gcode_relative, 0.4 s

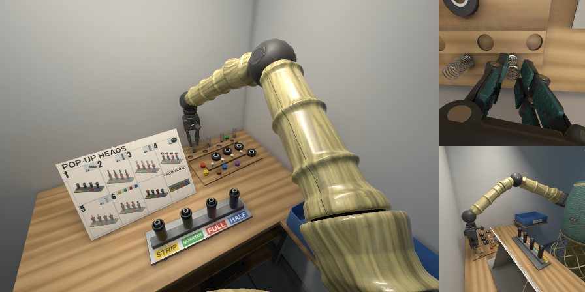R 938 -215 90, 0 -1 -100, 13 99 -1, 21. Base. Camera 130 -33 712, 72 -30 -63, -38 -93 0

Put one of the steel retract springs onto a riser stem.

G91 G1 X-0.5 Y-0.1 Z6.1 A0.0 B0.0 C0.0 S10.0
